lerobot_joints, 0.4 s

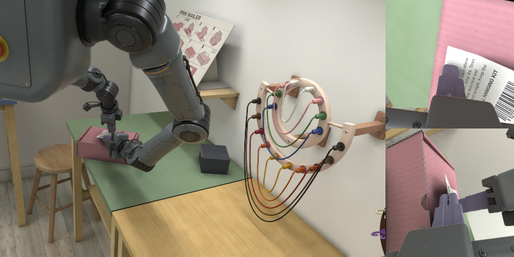R joints 34 26 -95 65 33 11 -24, 530 -21 96, 67 71 -19, 26 1 97, 0. L joints 50 -3 -64 39 -37 -50 4, 623 -6 90, 37 3 -93, -92 -6 -38, 0. Torso joints 553. Base. Camera -587 -429 722, 91 6 -42, 13 -98 13
{"right_j1.pos": 33.8, "right_j2.pos": 26.1, "right_j3.pos": -95.0, "right_j4.pos": 65.2, "right_j5.pos": 32.6, "right_j6.pos": 11.5, "right_j7.pos": -24.1, "right_grip.pos": 0, "left_j1.pos": 49.8, "left_j2.pos": -3.4, "left_j3.pos": -63.8, "left_j4.pos": 38.8, "left_j5.pos": -36.9, "left_j6.pos": -50.3, "left_j7.pos": 4.3, "left_grip.pos": 0, "t1.pos": 553.0, "forward.pos": 0.0, "left.pos": 0.0, "turn_left.pos": 0.0}

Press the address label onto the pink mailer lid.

{"right_j1.pos": 33.9, "right_j2.pos": 26.3, "right_j3.pos": -95.2, "right_j4.pos": 65.4, "right_j5.pos": 32.4, "right_j6.pos": 11.8, "right_j7.pos": -24.1, "right_grip.pos": 13, "left_j1.pos": 49.6, "left_j2.pos": -3.4, "left_j3.pos": -64.0, "left_j4.pos": 38.6, "left_j5.pos": -36.5, "left_j6.pos": -49.9, "left_j7.pos": 4.2, "left_grip.pos": 0, "t1.pos": 552.4, "forward.pos": 0.0, "left.pos": 0.0, "turn_left.pos": 0.0}
